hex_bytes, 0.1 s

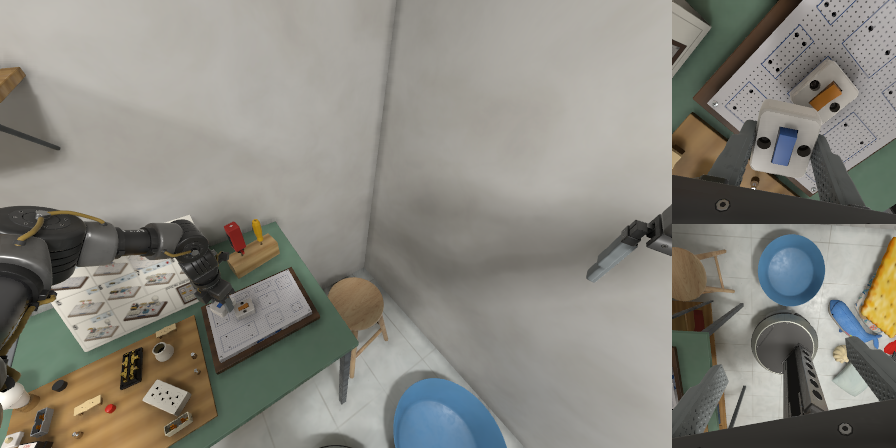R 404 289 171, 0 100 0, 76 0 -66, 110. L -351 723 407, 0 100 0, 90 0 -44, 50. Base. Head 1 43. Camera 833, 0 69 73, 100 0 0

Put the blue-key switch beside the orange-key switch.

80080080080080080000092089C7EA808800966A3B800800800800800
